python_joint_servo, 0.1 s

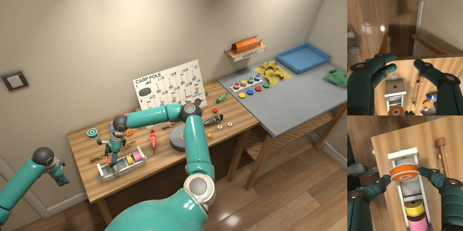R joints 119 58 -87 102 107 -59 77, 514 -23 116, 2 38 -92, 98 -19 -5, 61, tips 0 -34 146, 12 32 149, -12 57 147. L joints 87 65 -43 111 78 -97 -120, 533 195 122, 21 -5 -98, 98 -1 21, 31, tips 0 25 145, 12 -23 146, -12 -23 147. Torso joints 377. Base. Camera -224 57 1151, 59 -34 -73, -50 -87 0
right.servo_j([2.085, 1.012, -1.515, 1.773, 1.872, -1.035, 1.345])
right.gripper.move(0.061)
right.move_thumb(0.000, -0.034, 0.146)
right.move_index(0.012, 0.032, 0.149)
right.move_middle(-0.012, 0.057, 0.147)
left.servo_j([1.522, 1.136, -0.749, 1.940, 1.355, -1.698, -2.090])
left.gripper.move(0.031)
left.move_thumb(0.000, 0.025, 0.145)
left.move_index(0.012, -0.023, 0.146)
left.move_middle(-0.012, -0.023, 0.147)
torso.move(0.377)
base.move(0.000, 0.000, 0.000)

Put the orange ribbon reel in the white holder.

right.servo_j([2.064, 1.019, -1.531, 1.803, 1.814, -0.988, 1.384])
right.gripper.move(0.046)
right.move_thumb(0.000, -0.025, 0.145)
right.move_index(0.012, 0.017, 0.146)
